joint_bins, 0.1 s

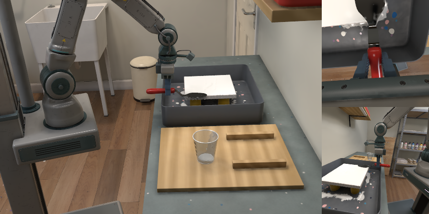R joints -8 17 -17 119 7 47 4, 464 -49 106, -4 1 -100, -32 -95 0, 25. Torso joints 489. Base. Camera 97 -1356 734, 22 86 -46, 96 -28 -6

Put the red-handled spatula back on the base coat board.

128 126 126 128 128 131 133 0 128 128 128 128
